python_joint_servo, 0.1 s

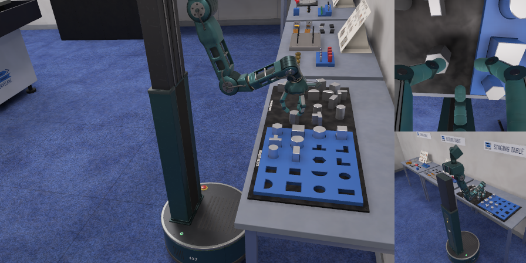R joints 3 12 107 37 -100 123, 459 47 920, 0 -1 -100, -39 -92 1, 49, tips 0 -33 152, 28 16 153, -28 16 152. Torso joints 750. Base. Camera 579 -1426 1708, -32 79 -51, 94 32 -10
arm.servo_j([0.048, 0.206, 1.859, 0.653, -1.740, 2.142])
arm.gripper.move(0.049)
arm.move_thumb(0.000, -0.033, 0.152)
arm.move_index(0.028, 0.016, 0.153)
arm.move_middle(-0.028, 0.016, 0.152)
torso.move(0.750)
base.move(0.000, 0.000, 0.000)

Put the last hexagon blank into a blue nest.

arm.servo_j([-0.035, 0.210, 1.842, 0.664, -1.731, 2.138])
arm.move_thumb(0.000, -0.032, 0.153)
arm.move_index(0.028, 0.017, 0.153)
arm.move_middle(-0.028, 0.017, 0.152)
